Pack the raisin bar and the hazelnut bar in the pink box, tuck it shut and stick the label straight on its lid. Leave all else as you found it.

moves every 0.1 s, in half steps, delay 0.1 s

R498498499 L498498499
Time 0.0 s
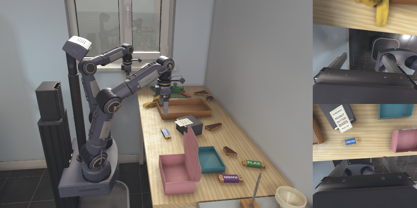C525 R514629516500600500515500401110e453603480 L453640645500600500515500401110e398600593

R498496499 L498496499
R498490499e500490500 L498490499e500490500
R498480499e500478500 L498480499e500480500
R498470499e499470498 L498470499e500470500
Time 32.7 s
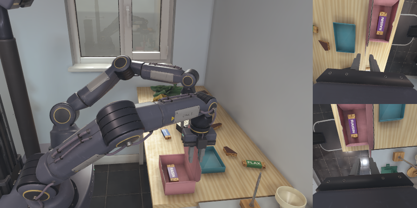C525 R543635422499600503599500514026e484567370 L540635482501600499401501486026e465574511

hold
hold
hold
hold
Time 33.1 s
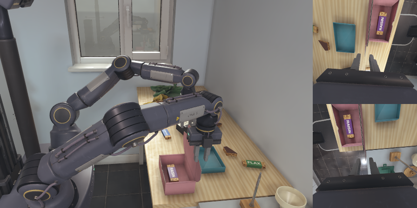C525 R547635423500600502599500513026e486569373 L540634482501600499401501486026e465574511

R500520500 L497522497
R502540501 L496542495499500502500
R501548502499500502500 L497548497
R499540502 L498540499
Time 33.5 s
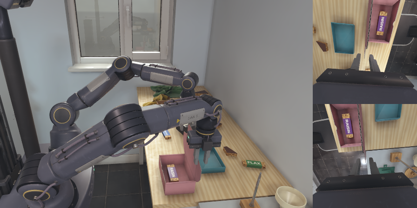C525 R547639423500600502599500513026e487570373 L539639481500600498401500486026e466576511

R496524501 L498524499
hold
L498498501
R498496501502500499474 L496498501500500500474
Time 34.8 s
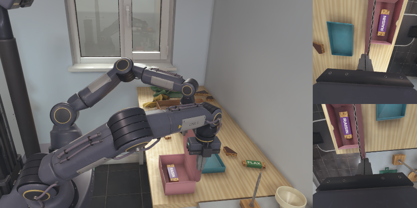C525 R547645424499600502599501513001e488572373 L539645481499600498401499486001e467577512

R483498499498546501500 L484500495500452500500
R482500501498558501500e492490500 L483500493500442500500e493490498
R480500504498564501500 L483500491501438502500e493490498
R479500506498564501500 L482500489501436502500e494488494
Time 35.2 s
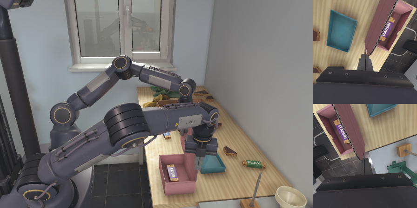C525 R545645424500600502598500481001e486569373 L537645480501600498411500455001e465574512

R480500508498564501500 L483502486500436500500
R480502510498564501500 L485502486500436500500
R483502512498564501500 L488502483501436502500
R485502513498562501500 L490502482501436502500
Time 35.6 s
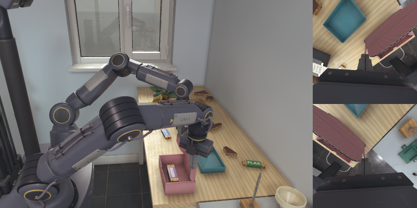C525 R541645425501600502578500437001e483566374 L534645478501600499442500419001e462570510

R486502515501562502500 L492502481501436502500
R488502516500562500500 L492502481500438500500
R486502517501562496500 L492504481499440496500
R484504515501556491500 L488506483500444492500
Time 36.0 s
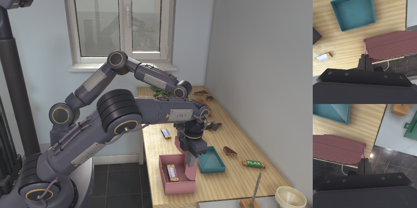C525 R539645428502600501541500409001e481563379 L532645474502600500486500401001e461567506

R478508511505542484500 L483508484499456484500
R475512506507528475500 L478512488501472475500e463468503
R475516501505514469500 L475516493503486470500
R477518499505504467500 L476518497505496467500
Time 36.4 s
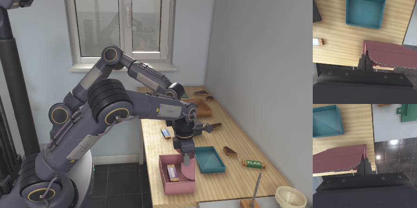C525 R535646431512599502510500401001e474557380 L530646471512599502517499401001e455560504

R476520497505500467500 L477520499505500467500
R478520496505498469500 L479520498505502469500
R478522496503498470500e469480516 L479522498505502469500
R480522496503498470500e473484529 L479522498506500471500
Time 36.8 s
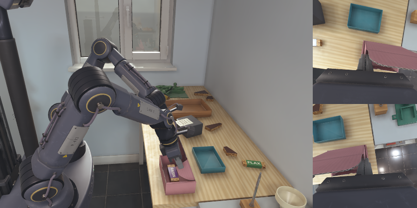C525 R530650430540591505507503400001e464550380 L525650470540591506520497402001e446553502

R480520496503498474500 L480520498505500475500
R482518497502498479500 L483518499504502480500
R487518498501500483500 L485518500503502482500
R489518497501500483500 L485518500503500482500
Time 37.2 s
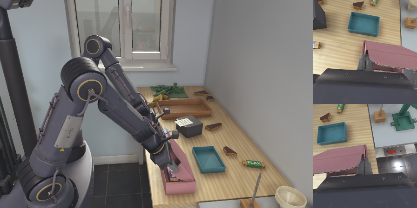C525 R527654430559580508509503400001e459546388 L521654470559580508518497402001e442548493

R488520495502500479500 L485522500505500482500
R488524495501498477500 L486524502506500477500
R488526495502498472500 L488528502506500473500
R491528497503500470500 L490528501506502471500
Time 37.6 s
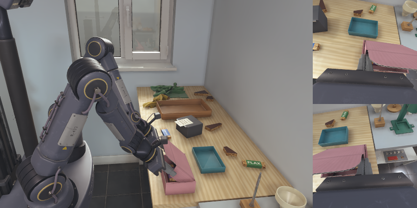C525 R524658429572569510511502401001e462549392 L519658469572569510516498401001e446550490

R491526499502500472500 L492526500506502473500
R493520498502500479500e555546523 L494520500506500477500e554544498
R496512499502500487500 L496512499
hold
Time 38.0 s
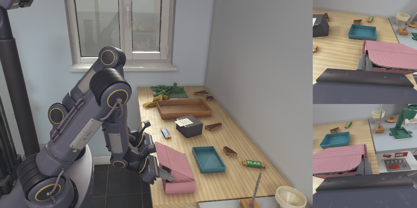C525 R523663429585552512513502401001e474558398 L517663469585552512514499401001e458560490

hold
R498500499499500502500
hold
L498500501500500500514
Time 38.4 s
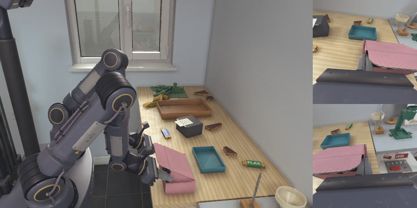C525 R523663429586550512513502401001e476559399 L517663469586550512515499401001e460561490

hold
hold
hold
L496496499
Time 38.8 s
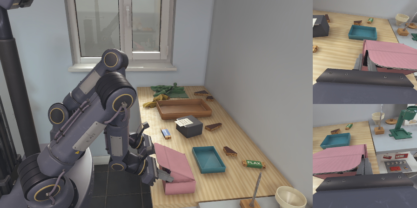C525 R523663429586550512513501401001e476560399 L517664469585551512514499401015e460561490

L480488498
L465478500501498504515
L456470522507492517500
L456466549514486531540
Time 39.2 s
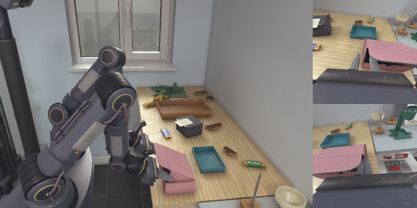C525 R523663429586550512513501401001e476559399 L512661470584553513516500401030e457558490

L465464569511484536540
L478462572506486534540
L501460556504488532539
L521462529499492530500
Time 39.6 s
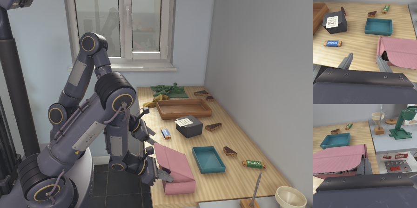C525 R523663429586550512513501401001e476559399 L506653484566570526525513404080e437547496

L539468505490500530500
L550480487482508529500
L559494467478518524500
L561508452476528518500
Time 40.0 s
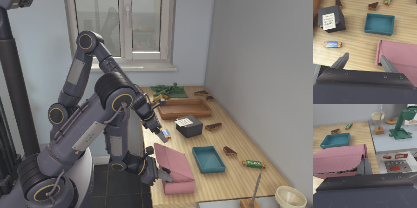C525 R523663429586550512513501401001e476559399 L516647484550585518520509402097e433545500

L563520439473538515500
L565530432472544511500
R500500500 L564538428469548509500
L556540424465552509500
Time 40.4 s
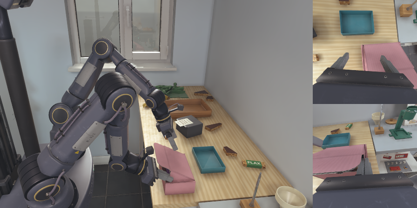C525 R522663429586550512513501401001e476559399 L530653471541590487492490401097e446555508

L545538428464556511500
L533534431462558512500
L513530441461554510500
R499500498501500502514 L495524456462544507500
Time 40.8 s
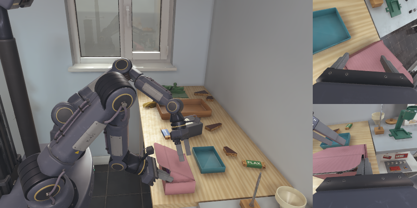C525 R523663429586550512513501401001e475559398 L539661456520584450457462418097e463580522

L490514474476526503500
L495502491491508499500
L496498495
hold
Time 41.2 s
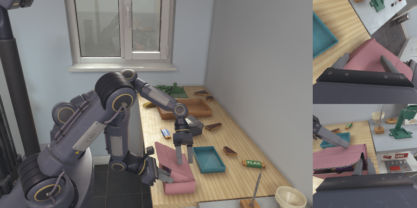C525 R523664429585551512513502401015e475559398 L538663451509576436445450433097e468596527

R498498501
R496496499
R485490498e500498487
R468480497e497492478
R448470499e481480485
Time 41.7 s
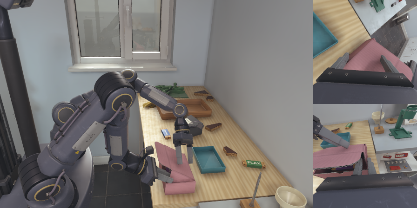C525 R521663429585551512513502401015e475559397 L538663451509576436445450433097e468596527

R432462510499500498485
R422456532
R426456552499500502500
R446454569496500516500 L498500501
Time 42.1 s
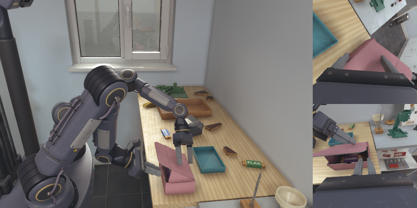C525 R508655432586550512513501401006e468553397 L538663451509576436445450433097e468596527

R468450581495500531500
R493450586494498535500
R509456577496496528500
R510474545498498515500
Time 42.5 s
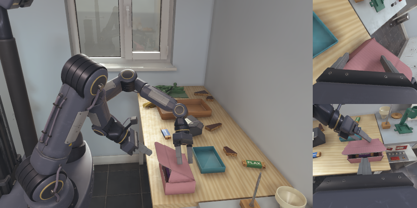C525 R501645448575565510513500401000e457546393 L538663451509576436445450433097e468596527

R503488516500500506500
R498498501
hold
hold
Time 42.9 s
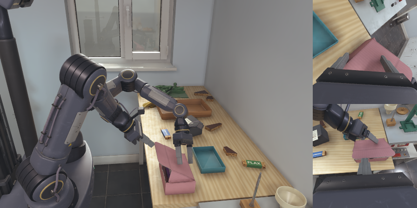C525 R502642454570571510514500401000e457546392 L538663451509576436445450433097e468596527

hold
hold
hold
R499500496
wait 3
R508508500
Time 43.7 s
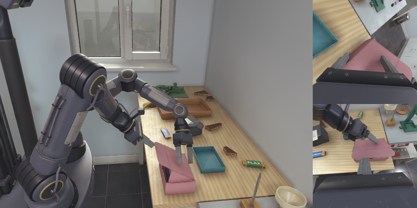C525 R502642454570571510514500401000e457546392 L538663451509576436445450433097e468596527

R515516502
R513520500
R502518499
R497522497
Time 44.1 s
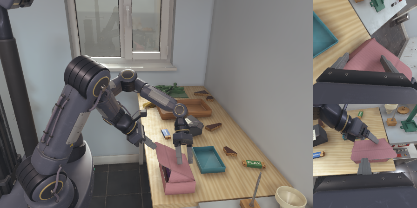C525 R505645455570571510514500401000e459547394 L538663451509576436445450433097e468596527

R496526499
R498530499
R499532498
R504536499
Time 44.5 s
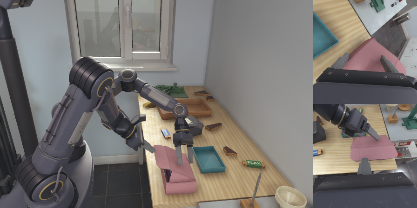C525 R503650454570571510514500401000e461549398 L539663452510576436445451433098e468596527

R508538500
R515536500499500498500
R521532500
R525526501
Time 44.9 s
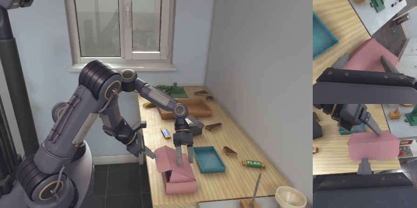C525 R505658455570571510514500401000e466553403 L539663452510576436445451433098e468596527

R528522502 L495498497501500502500
R530514503
R530506503
R520500502
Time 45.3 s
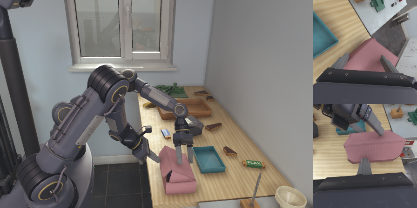C525 R510663455570571509514500401000e470557406 L539663452509576436445450433098e468596527

hold
hold
hold
R498500499 L497502497
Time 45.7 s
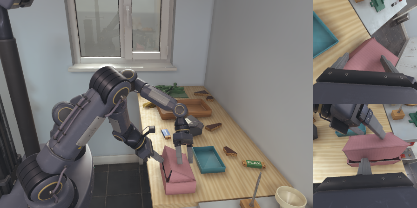C525 R513663456570571510514500401000e471557405 L538663452509576436445450433098e468596527

L499506496
R496502499 L499508496
R495502497 L498510499
R495502497 L498510499
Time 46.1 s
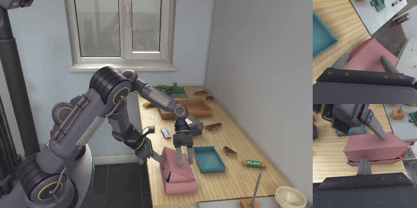C525 R513663456570571510514500401000e471557406 L539664451509576436446450433097e469596527

R493500498 L498512499
R493502498 L498514499
R493502498 L498512501
R489494497 L500510500
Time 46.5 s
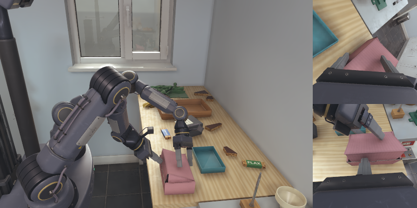C525 R512664455570570510514500401000e471558406 L538667451509576436446450433097e469597527

R480482496 L500512500
R469470495 L500512500e506516500
R463464495 L499512498
R474474496 L499514498
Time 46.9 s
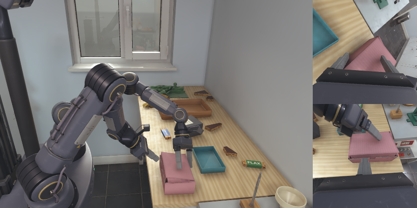C525 R508661455570570510514500401000e468555405 L538669451509576436446450433098e469599527

L499514498
L500512500
L500508500
hold
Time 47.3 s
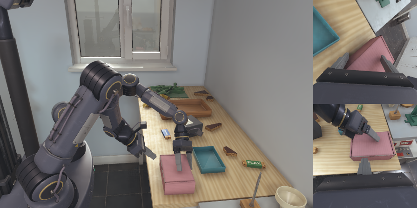C525 R505658455570570510514500401000e465553403 L538672451509576436446450433098e470601527

hold
hold
R509498495487492504500 L503472503
R520496490474482510500 L505444511501500498460
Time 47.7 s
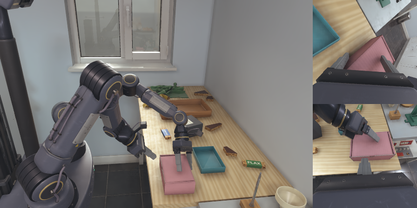C525 R505658454570571509514499401000e465553403 L539672451509576436446450433097e470602527

R529492485462474514500 L506428527504500484460
R533492484455470516500 L501434546507500469460
R535492483453468517500 L498458561511500455460
R535492483453466517500 L494486569515498445465
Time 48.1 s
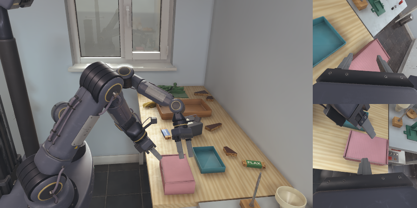C525 R511657452562578501532477408000e466553399 L540660457518576438440459431073e464593531

R535492483457462517500 L490498570513498441500
R537490484462458520500 L489496572515500441500
R539490484468454525500 L490494576520498442500
R536492487475452527500 L491494578523496445500
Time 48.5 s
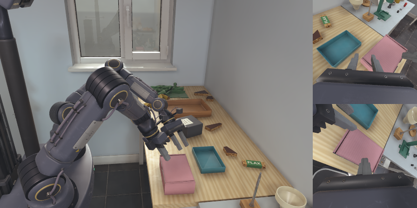C525 R520655448550586490563456436000e471555396 L538658475554566448430500428038e448586543

R534492488481450527500 L487496581531494451500
R532492488488448529500 L483498587538492455500
R530492489494448533500 L482496585545490461500
R528494489495448533500e544542459 L485496586549484468500e515424418
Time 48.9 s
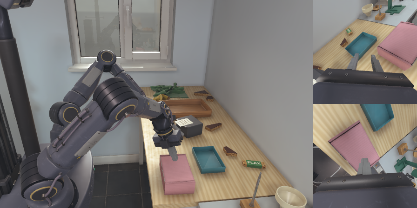C525 R528653446533594495590467470000e478560388 L535658494577553465441541431038e439575542

R526492490497450532500 L487496586554478477500e523440418
R524492489497452532500 L484498584557474487500
R519494492497462526500 L483498581556472491500
R515496493499472517500 L483498581556472493500
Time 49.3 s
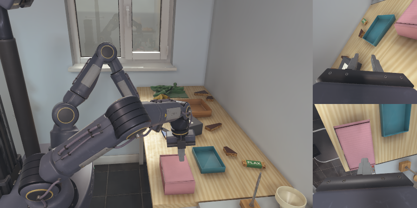C525 R533652444509600501599491505000e486569381 L532657512588548498459574447038e442562525

R505496496500486508500 L482498577555472496500
L483500574555472496500
L493510571551474495500
L508522567542478495500
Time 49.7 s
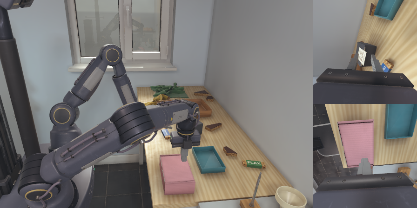C525 R535652443503600501599497514000e489573381 L529657529587537533471592474038e450560513

L521530548524486497500
L527532525508494500500
L517520509
L506508500
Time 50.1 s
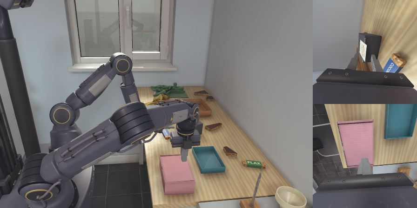C525 R535652443503600501599497513000e489573381 L533663538584529545474596487038e462569510

L499500498
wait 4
R498498501 L499498498
hold
L499498496
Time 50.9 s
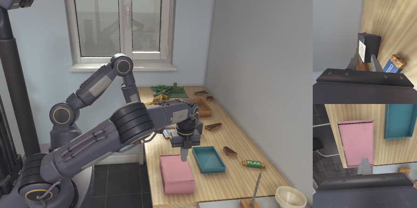C525 R535651444503600501599497513000e489572381 L534663538584530545474596486038e463571510

hold
hold
L511500507499500498500e503508510
L522500516e505512511
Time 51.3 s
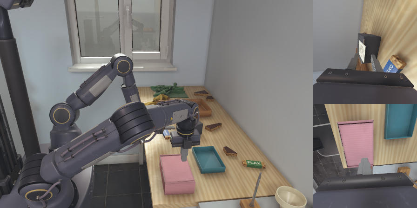C525 R535651444503600501599497513000e489573381 L534663538584530545474596486038e463571509

L522496516e504508507
L517492509e501502502
L509492503
hold
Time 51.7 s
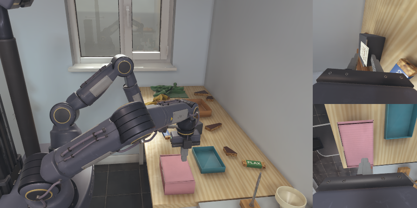C525 R535651444503600501599497513000e489572381 L539663541584529545474596486038e463572511

hold
L498498501500500500462
hold
hold
hold
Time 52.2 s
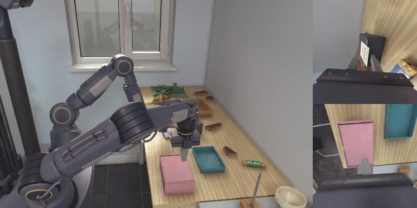C525 R535651444503600501599497513000e489572381 L539663541584529545474596486028e463572511

hold
hold
hold
hold
R503500516 L499470498
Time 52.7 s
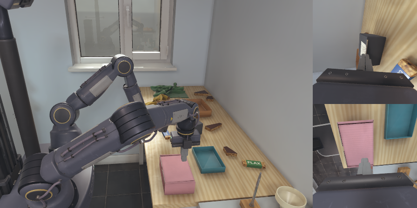C525 R535651444503600501599497513000e489572381 L539663541584529545474596486000e463572511

R506500532498502499500 L498444492
R504498532 L491436469500502500500
R502498527499502498500 L487442443500506500500
R500500515 L484464415500510500500
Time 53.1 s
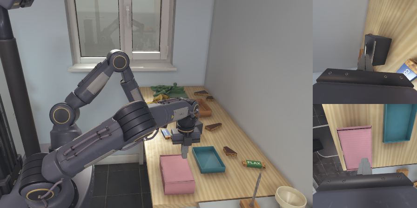C525 R536651449504600500599496513000e490574386 L538654539585529545474596486000e458564509

L482488399500512500500
L481500397502512499500e507494469
R499498498 L480502395502512499500e509498468
L478502394500512500500
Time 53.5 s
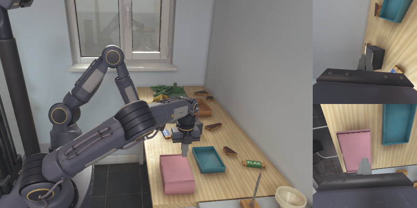C525 R536652451504600500599496512000e491575388 L535649522587529539473596488000e455559502

L479502398499512498500
L480502395499512498500
L480502395500512500500
L478500394500514500500
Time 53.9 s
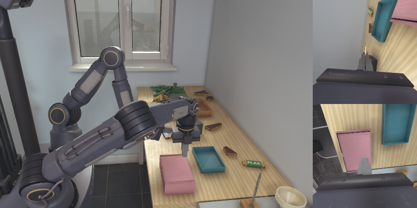C525 R536652451504600500599496512000e491575388 L530650496591529529473596491000e457559492

L477502392500514500500
L478502396500512500500e508506451
L480502395500512500500
L479502398500512500500
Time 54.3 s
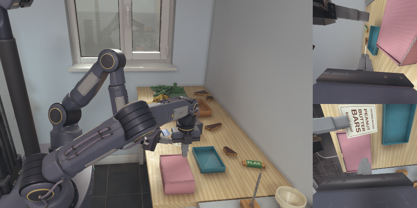C525 R536652451504600500599496512000e491575388 L526651473594529521472596494000e458559481

L480500401500512500500
L484500419500510500500
L487500445500506500500
L492500473500504500500
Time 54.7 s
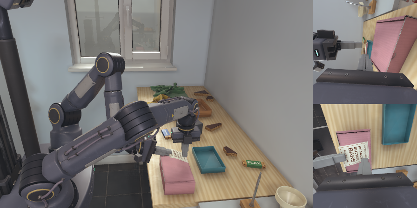C525 R536652451504600500599496512000e491575388 L522651454595529513471596496000e458560470

L498498492
hold
hold
hold
